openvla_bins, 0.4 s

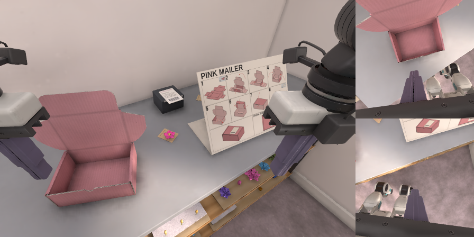R 203 98 329, 0 76 65, 100 -2 3, 0. L -268 103 321, 0 76 65, 100 -3 3, 0. Base. Camera 500, 0 -76 -65

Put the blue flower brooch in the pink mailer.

128 128 127 128 128 128 0 128 128 128 128 129 129 10 128 128 81
